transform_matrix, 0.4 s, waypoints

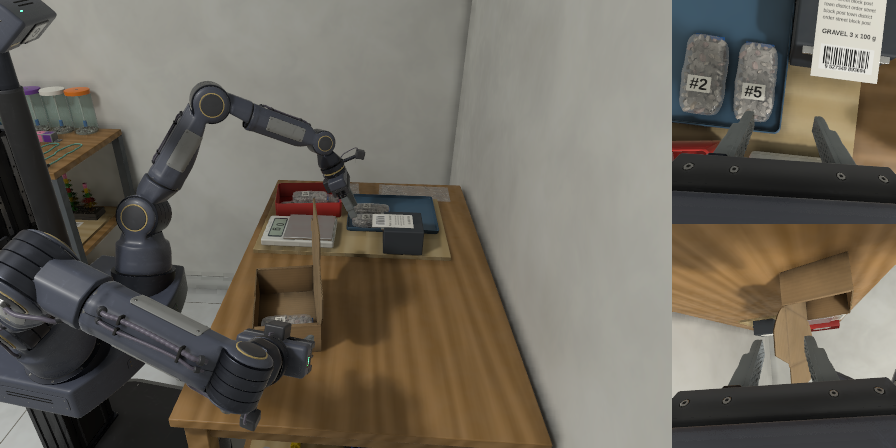R 582 -176 171, 2 87 -49, -100 4 2, 45. L 559 483 93, 41 7 -91, 18 -98 0, 65. Base. Camera 791 -771 741, -19 85 -48, 98 22 0
right matrix: -0.032 -0.999 0.023 0.582 -0.488 0.036 0.872 -0.176 -0.872 0.017 -0.489 0.171; gripper: 0.045
left matrix: 0.895 0.178 0.410 0.559 0.163 -0.984 0.071 0.483 0.416 0.003 -0.909 0.093; gripper: 0.065
base: 0.000 0.000 0.000

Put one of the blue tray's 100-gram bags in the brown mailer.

right matrix: -0.033 -0.999 0.022 0.583 -0.489 0.035 0.872 -0.175 -0.872 0.018 -0.489 0.171
left matrix: 0.898 0.146 0.414 0.597 0.132 -0.989 0.065 0.537 0.419 -0.004 -0.908 0.085
